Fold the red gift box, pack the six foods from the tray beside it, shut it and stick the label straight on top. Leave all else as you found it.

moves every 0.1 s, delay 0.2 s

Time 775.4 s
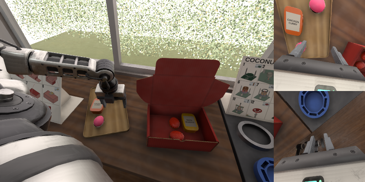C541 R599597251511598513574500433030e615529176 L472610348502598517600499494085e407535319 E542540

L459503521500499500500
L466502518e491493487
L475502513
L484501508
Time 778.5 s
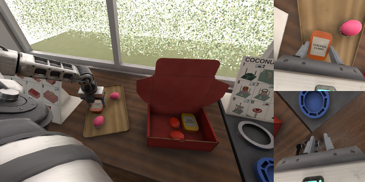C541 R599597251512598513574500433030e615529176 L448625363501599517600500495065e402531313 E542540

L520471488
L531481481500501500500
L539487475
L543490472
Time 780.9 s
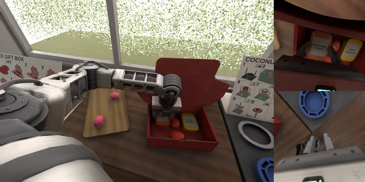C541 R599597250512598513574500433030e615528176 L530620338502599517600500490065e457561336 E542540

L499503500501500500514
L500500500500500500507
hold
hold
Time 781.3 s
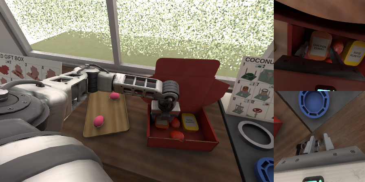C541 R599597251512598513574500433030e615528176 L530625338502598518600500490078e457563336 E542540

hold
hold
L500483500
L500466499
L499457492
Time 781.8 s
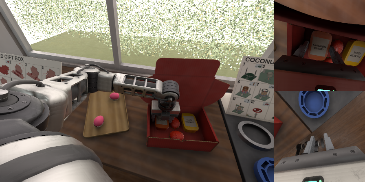C541 R599597250512598513574500433030e615528176 L530624338502599517600500490072e457563336 E542540

L496458487500499500500
L488470488499494500500
L478484493498489499500
L470496498498485498500
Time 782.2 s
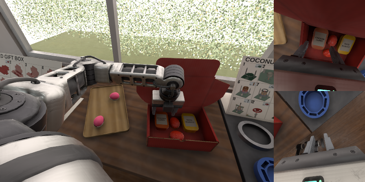C541 R599597251512598513574500433030e615528176 L529606334502598517600499492072e457557338 E542540

L466502501497483498503
L465505502497482498500
L465505501497482498503
L465505501497482498500
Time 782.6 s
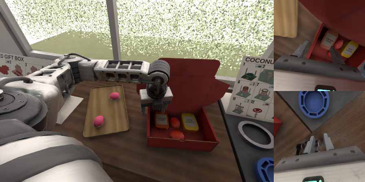C541 R599597251511598513574500433030e615528176 L516605334502599514599496515075e445555337 E542540

L465505502498481498500
L465505502498481499500
L465505502497482499503
L465505502497482499500
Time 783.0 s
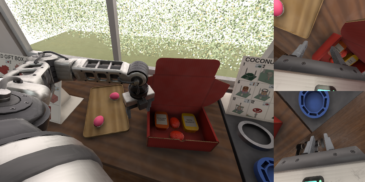C541 R599597251511598513574500433030e615528176 L500607334501599511591494542077e429551333 E542540

L465504502497482499500
L465504501497482499500
L465505501498482499500
L465505502498482499500
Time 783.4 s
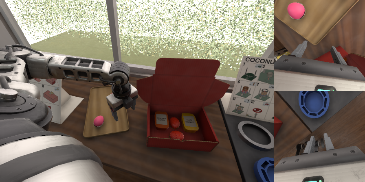C541 R599597251511598513574500433030e615528176 L485609335501600507576495565080e415543326 E542540

L465505502497482499503
L465505502497482500500
L465504502498482500500
L469504502498484500500
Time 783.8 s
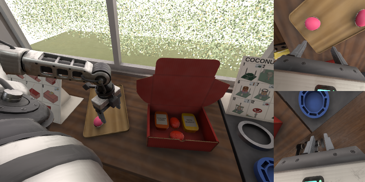C541 R599597251511598513574500433030e615529176 L470611336501600503555497584083e405533317 E542540

L474503501498486500500
L481503500499490500500
L488502500499494500500
L494501501
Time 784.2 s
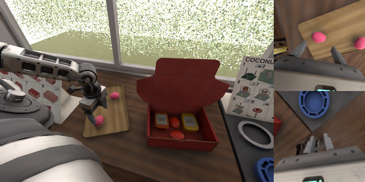C541 R599597251512598513574500433030e615528176 L457613337500600501534499594083e400524310 E542540

hold
L500500500
hold
hold
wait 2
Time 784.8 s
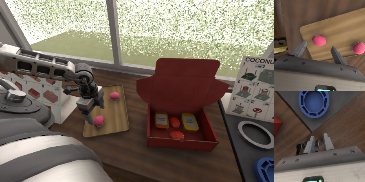C541 R599597251512598513574500433030e615528176 L455613337500600500531500595083e399522308 E542540

L500509499500501500500
L500519499500503500500
L500522500
L500519500
L500518500
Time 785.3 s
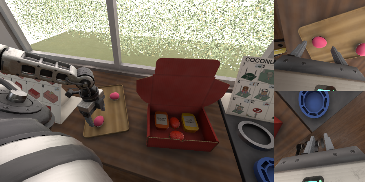C541 R599597251512598513574500433030e615528176 L455619336500600500534500594083e400524310 E542540

L500517500
L500511500
hold
hold
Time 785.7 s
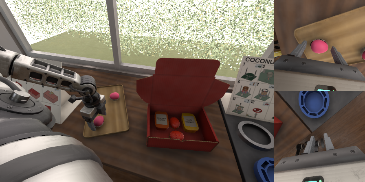C541 R599597250512598513574500433030e615528176 L455626337500600500534500594083e402528313 E542540

L500499500500500500473
hold
L500500500
hold
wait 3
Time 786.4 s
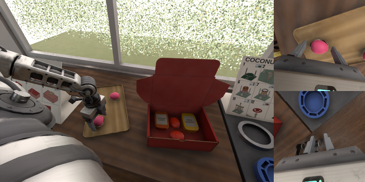C541 R599597251512598513574500433030e615528176 L455626337500600500534500594083e402528313 E542540

hold
hold
L500500500500500500496
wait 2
L501481500
L504464499500501500500
L513463497500505500500
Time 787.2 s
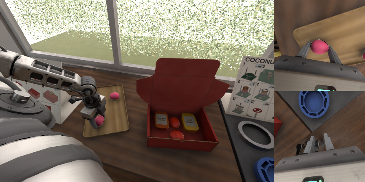C541 R599597251512598513574500433030e615528176 L455626337500600500534500594058e402528313 E542540

L524473495500509500500
L537482493500513500500
L546488491500516500500
L551491490500518500500
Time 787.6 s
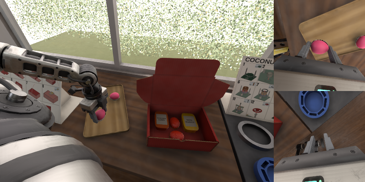C541 R599597251512598513574500433030e615528176 L461612335500600500540500592058e401525311 E542540

L552492490500519500500
L551491490500518500500e539535530
L551491490500518500500e544530528
L551492490500518500500e549527525
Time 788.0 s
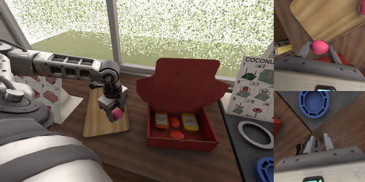C541 R599597250512598513574500433030e615528176 L482608331500600500563500578058e411540323 E542540

L551494490500518500500e552524521
L551495490500518500500
L551496489500518499500
L551498489500518499500
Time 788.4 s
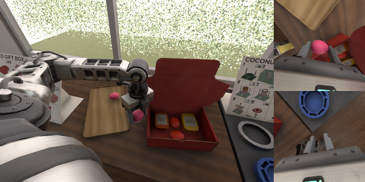C541 R599597251512598513574500433030e615529176 L504605327500600500581500558058e432552334 E542540

L552500489500518500500
L552500490500518500500
L551501490500518499500
L551501490501518499500
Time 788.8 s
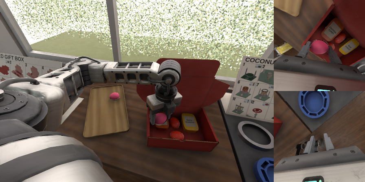C541 R599597250512598513574500433030e615529176 L526604322500600500594501534058e457558337 E542540

L551501490501518499500
L546500491500516499500
L538500492500514499500
L527500495500510499500
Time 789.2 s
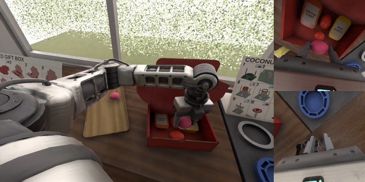C541 R599597251512598513574500433030e615529176 L548604317500600500600500507058e479559335 E542540

L518501497500506499500
L509501499
L502500500500501500500
L500499500
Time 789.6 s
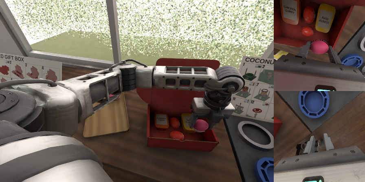C541 R599597251512598513574500433030e615529176 L561604315500600500600500491058e491557331 E542540

hold
hold
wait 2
L500515500
L500529500
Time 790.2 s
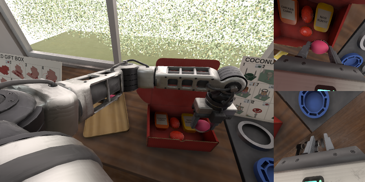C541 R599597251512598513574500433030e615529176 L562604315500600500600500490058e492557330 E542540

L500534500
L500532500
L499530500
L499526500
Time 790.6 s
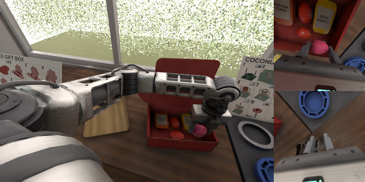C541 R599597250512598513574500433030e615529176 L562614315500600500600500490058e491561329 E542540

L500519500
L500513500
L500506500
L500502500500500500514
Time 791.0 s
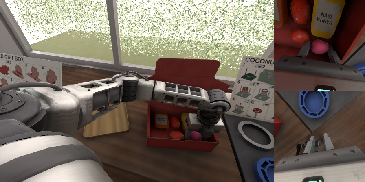C541 R599597250512598513574500433030e615529176 L562625314500600500600500490058e491565327 E542540

L500500500500500500507
hold
hold
hold
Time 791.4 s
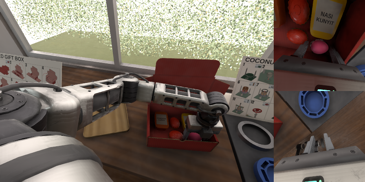C541 R599597251512598513574500433030e615529176 L562627315500600500600500490070e491566327 E542540

hold
L500484500
L500466500
L500455500
L498453500
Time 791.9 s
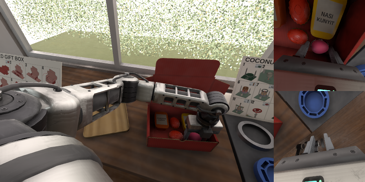C541 R599597250512598513574500433030e615529176 L562625314500600500600500490065e491565327 E542540

L487455503500499500500
L474458505e480488513
L466461507500499500500e472483516
L462463507500498501500e468474517
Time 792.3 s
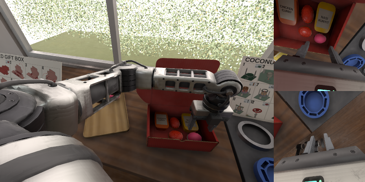C541 R599597251511598513574500433030e615529176 L559605315501600500600499491065e489557332 E542540

L460464507e464468516
L460464508499498501503e465468512
L460464508e462467509
L460463507500498500500e462471505
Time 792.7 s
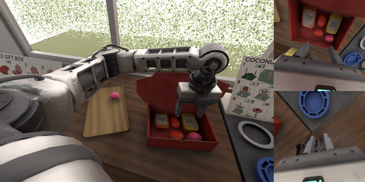C541 R599597251511598513574500433030e615528176 L544588318501600501600499493065e475546339 E542540

Re500498499 L460463507500498500500e461472502
L461464508499498501503e461476499
L460464509e463476495
L460465511500498501500e461480493
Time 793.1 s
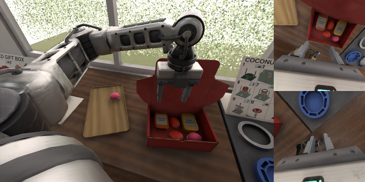C541 R599597251511598513574500433030e615528176 L527572321501600501600499496068e459534341 E542540

L459468515e462488491
L460471521500498500504e463492489
L461477528499498500500e466496488
L462482534499498501500e468500488
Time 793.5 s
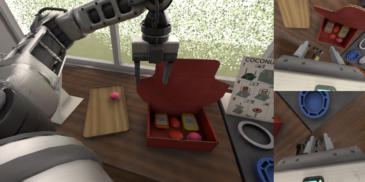C541 R599597251511598513574500433030e615528176 L509557326500600501600500498071e442526339 E542540

L465489539500498501500
L468494543501498501503e479502490
L470498546501498500500e484498491
L471500547500498500500e488498493
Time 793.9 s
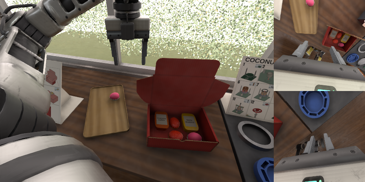C541 R599597251511598513574500433030e615528176 L493549341500600499600500501075e428525333 E542540

L471502547
L472506546501498501503
L473515544
L475525540501498501500
